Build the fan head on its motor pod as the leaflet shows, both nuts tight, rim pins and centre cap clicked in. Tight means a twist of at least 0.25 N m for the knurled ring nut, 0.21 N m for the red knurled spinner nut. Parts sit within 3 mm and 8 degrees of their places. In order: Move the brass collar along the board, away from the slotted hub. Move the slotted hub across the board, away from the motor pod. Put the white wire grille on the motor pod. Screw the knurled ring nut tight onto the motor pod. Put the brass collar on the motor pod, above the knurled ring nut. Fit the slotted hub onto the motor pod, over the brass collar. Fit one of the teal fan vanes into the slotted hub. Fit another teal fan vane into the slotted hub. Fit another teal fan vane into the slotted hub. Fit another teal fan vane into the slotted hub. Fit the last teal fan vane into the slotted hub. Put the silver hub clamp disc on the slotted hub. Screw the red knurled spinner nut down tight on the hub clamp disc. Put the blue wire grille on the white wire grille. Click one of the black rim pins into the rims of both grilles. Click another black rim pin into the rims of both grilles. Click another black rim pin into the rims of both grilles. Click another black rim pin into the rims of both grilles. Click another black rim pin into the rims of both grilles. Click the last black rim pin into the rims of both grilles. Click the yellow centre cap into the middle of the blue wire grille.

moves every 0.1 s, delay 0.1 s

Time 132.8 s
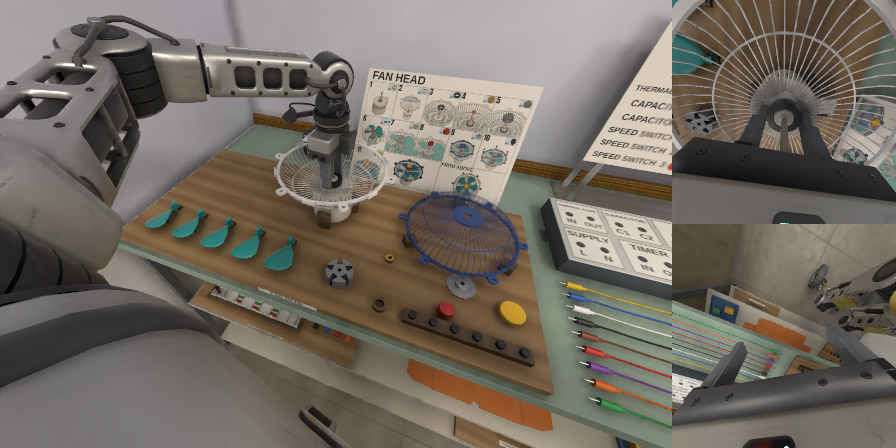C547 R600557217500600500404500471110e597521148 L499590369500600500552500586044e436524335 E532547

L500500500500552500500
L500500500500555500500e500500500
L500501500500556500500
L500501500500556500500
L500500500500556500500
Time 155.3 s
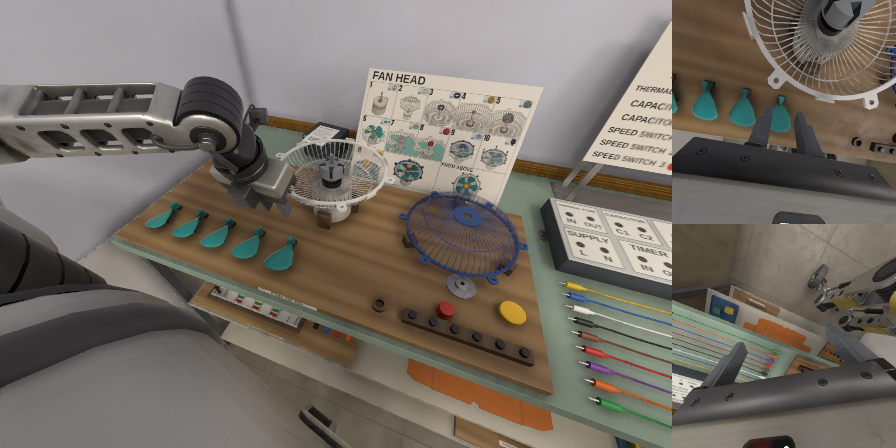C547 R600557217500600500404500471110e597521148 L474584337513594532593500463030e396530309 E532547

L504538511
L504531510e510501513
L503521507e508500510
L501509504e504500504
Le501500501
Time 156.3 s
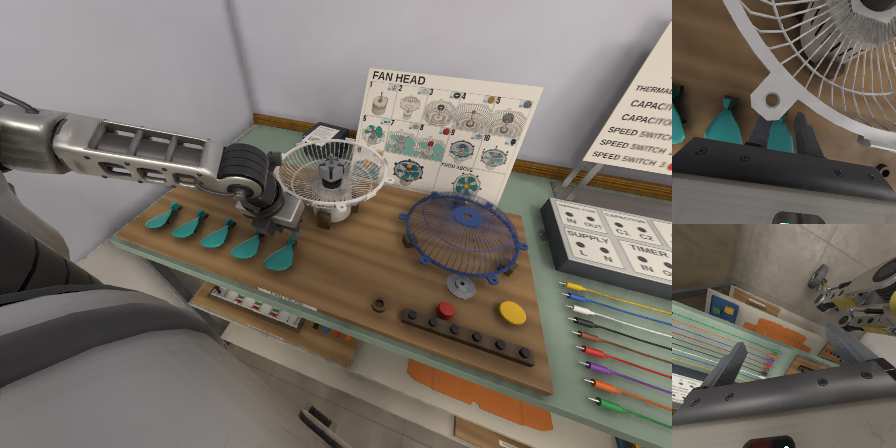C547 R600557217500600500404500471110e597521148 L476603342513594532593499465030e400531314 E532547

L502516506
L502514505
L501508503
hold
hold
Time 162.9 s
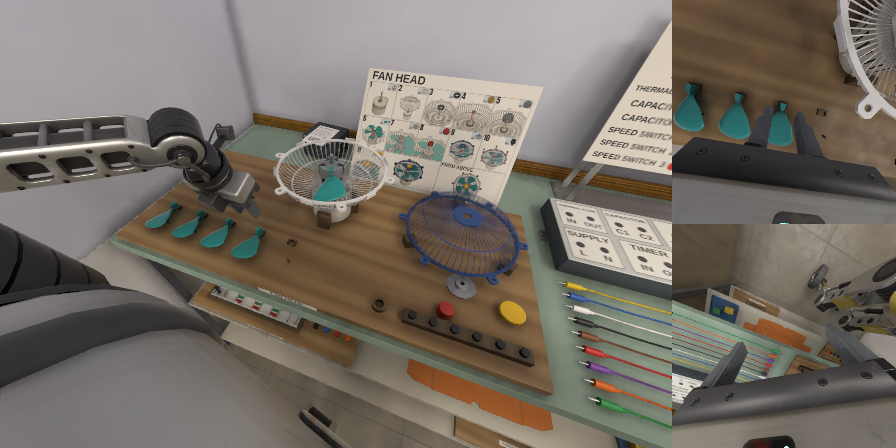C547 R600557217500600500404500471110e597521148 L455596348513594532593500464030e387533293 E532547

L502521506
L501509503
hold
hold
hold
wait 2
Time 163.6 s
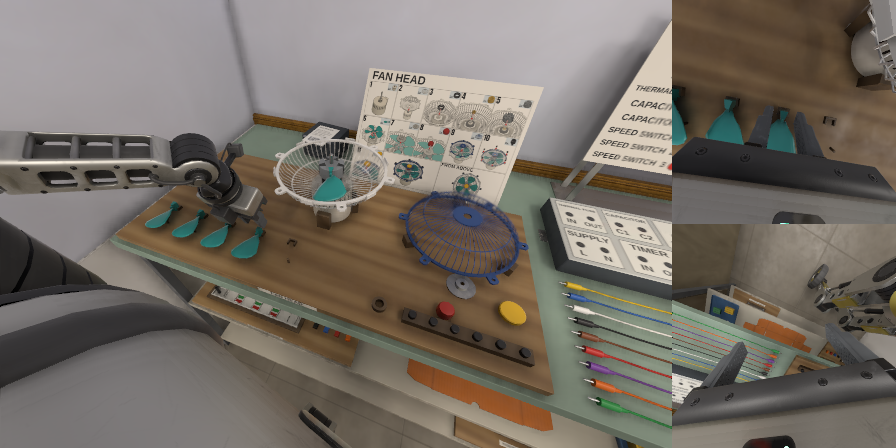C547 R600557217500600500404500471110e597521148 L456604350513594532593500464030e389532298 E532547

L502506501
L503513503499499500500
L503515504
L502513504
L501507502
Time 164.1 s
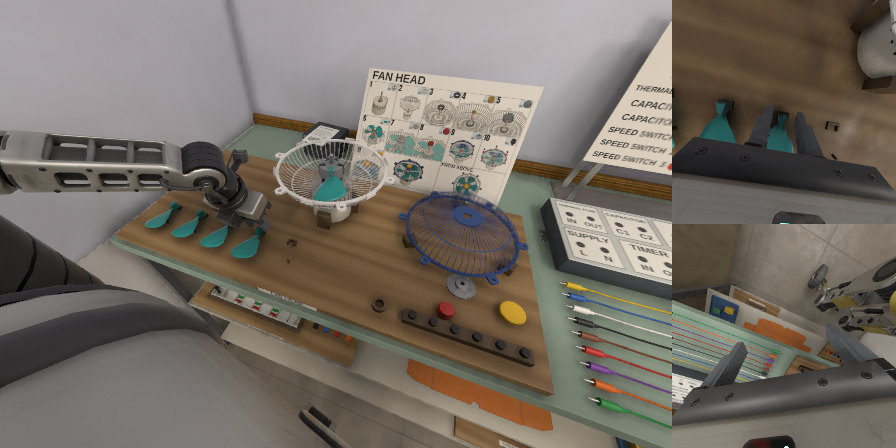C547 R600557217500600500404500471110e597521148 L457608351512594531594500465030e390532301 E532547

hold
hold
L500500500500500500470
hold
hold
hold
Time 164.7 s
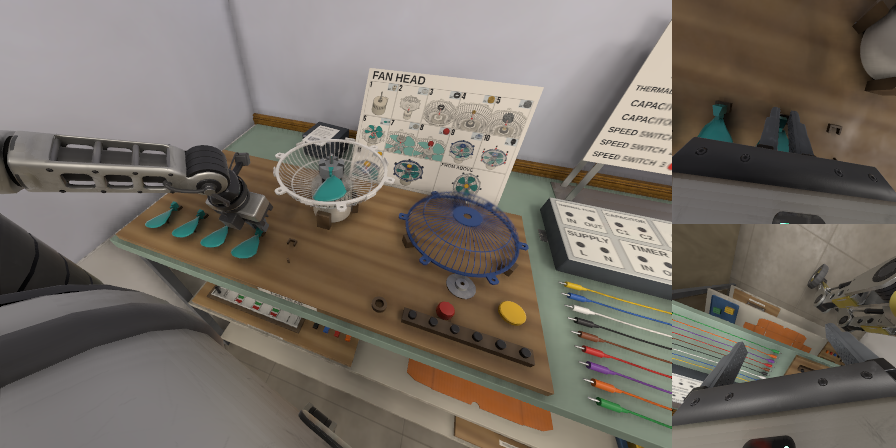C547 R600557217500600500404500471110e597521148 L457610352512594531594500465011e391532302 E532547

hold
hold
L500495500
L500489499
L498480496
L497473494
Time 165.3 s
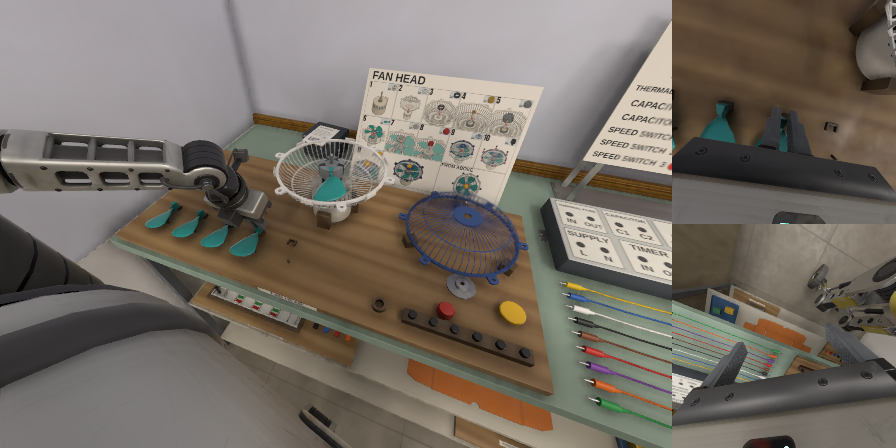C547 R600557217500600500404500471110e597521148 L457606351512594531594500465010e391532301 E532547

L497464493e492503484
L499456494500501501500e494504488
L505449499500504501500e499503498
L512448506499508501500
L526457514498517501500
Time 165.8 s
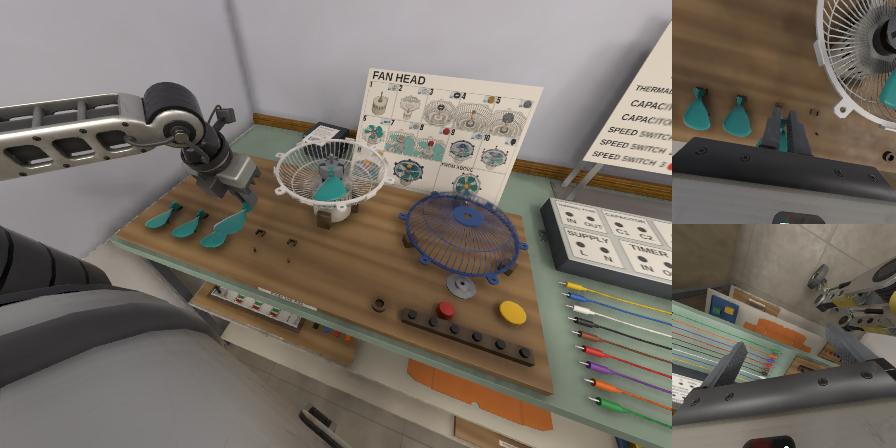C547 R600557217500600500404500471110e597521148 L457584349513594531592500461010e388533295 E532547

L538470519497525502500
L545478522498529501500
L546482523499530500500
L545483523500530499500
L545485523501530498500
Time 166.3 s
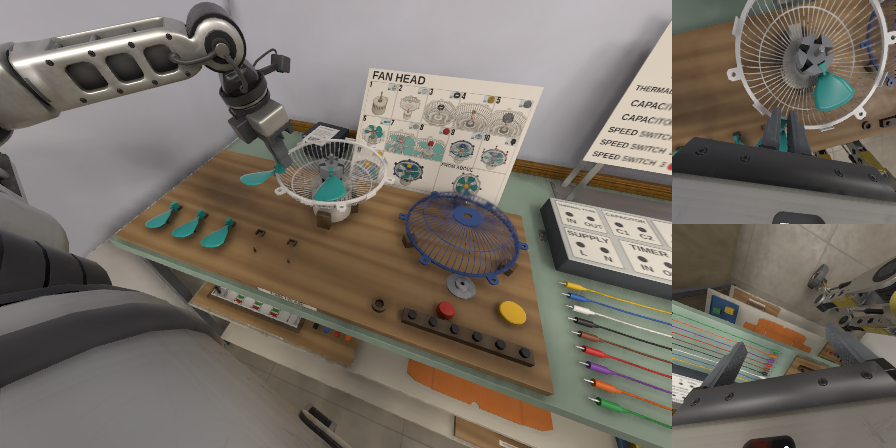C547 R600557217500600500404500471110e597521148 L478569360523595519564500423010e400526314 E532547

L543492521501529497500e532488525
L538502519502525497500
L524512513502516498500
L509520505501507499500
L501515501
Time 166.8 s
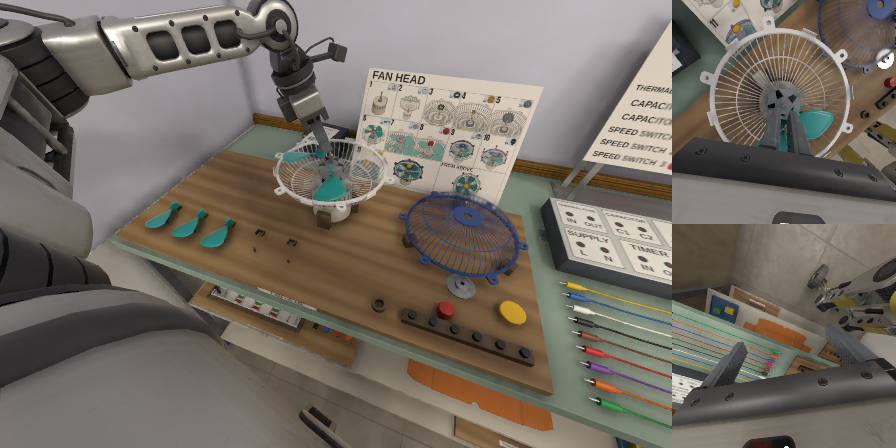C547 R600557217500600500404500471110e597521148 L496569369533594508527500404010e416522327 E532547

hold
hold
hold
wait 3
L500502499501500500500
L499504499502499499500
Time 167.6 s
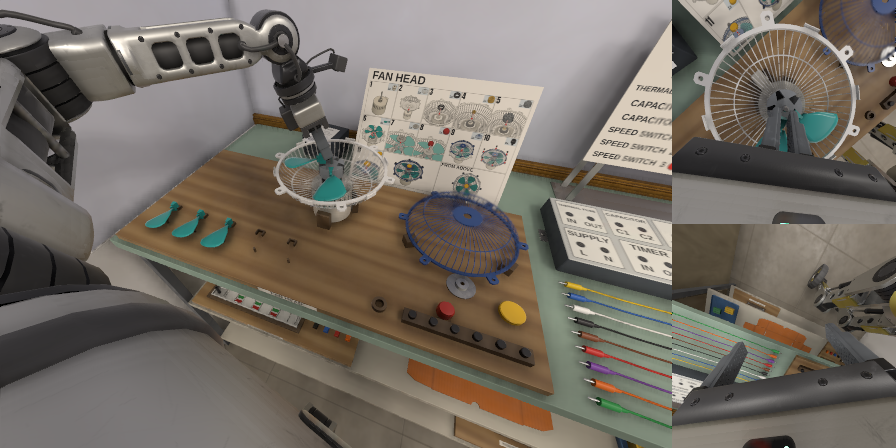C547 R600557217500600500404500471110e597521148 L497572369533594509526500403010e417523327 E532547

L499505499
L499506500
L500507500
L500508500
L500505500
